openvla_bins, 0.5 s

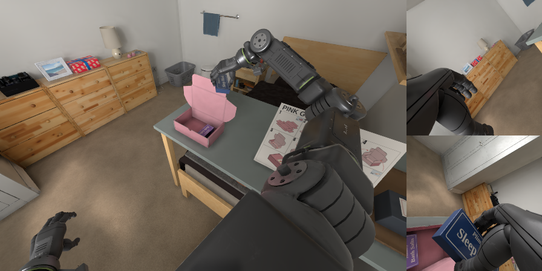R 75 -216 631, -14 44 89, -99 -7 -12, 50, tips 13 4 104, 18 67 105, 4 67 105, -11 67 102, -23 64 92. L -372 266 434, -21 31 93, 40 89 -21, 55, tips 13 -6 105, 18 -73 105, 4 -73 105, -10 -74 102, -23 -75 92. Base. Head -42 46. Camera 1445, 1 -69 -72

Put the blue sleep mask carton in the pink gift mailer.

131 128 129 128 128 128 111 128 128 128 128 128 128 128 128 128 128 128 128 128 128 128 130 127 128 128 128 128 174 128 128 128 128 128 128 128 128 128 128 128 128 128 128 128 133 136 134 128 128
